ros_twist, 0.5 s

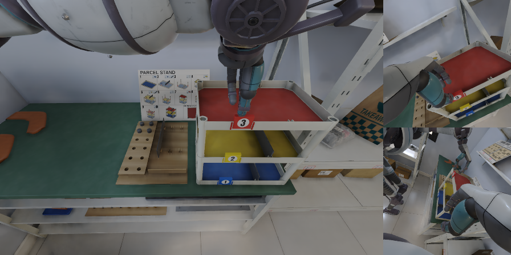R 401 -529 401, 0 0 -100, 34 94 0, 33, tips 21 31 153, 29 85 155, 6 85 154. L 528 -128 391, 2 -15 -99, -100 4 -3, 29, tips 21 -33 153, 34 -82 154, 9 -82 154. Base. Head -1 42. Camera 214 -3 593, 74 -1 -67, -2 -100 0

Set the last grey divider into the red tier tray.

right_twist: {linear: {x: 0.000, y: 0.000, z: 0.000}, angular: {x: 0.00, y: 0.00, z: 0.00}}
right_gripper: {position: 0.033}
right_thumb: {thumb_x: 0.000, thumb_y: 0.000, thumb_z: 0.000}
right_index: {index_x: 0.000, index_y: 0.000, index_z: 0.000}
right_middle: {middle_x: 0.000, middle_y: 0.000, middle_z: 0.000}
left_twist: {linear: {x: 0.104, y: 0.120, z: -0.001}, angular: {x: 0.14, y: -0.12, z: -0.65}}
left_gripper: {position: 0.029}
left_thumb: {thumb_x: 0.000, thumb_y: 0.000, thumb_z: 0.000}
left_index: {index_x: 0.000, index_y: 0.000, index_z: 0.000}
left_middle: {middle_x: 0.000, middle_y: 0.000, middle_z: 0.000}
cmd_vel: {linear: {x: 0.000, y: 0.000}, angular: {z: 0.000}}
head: {pan: 0.00, tilt: 0.00}
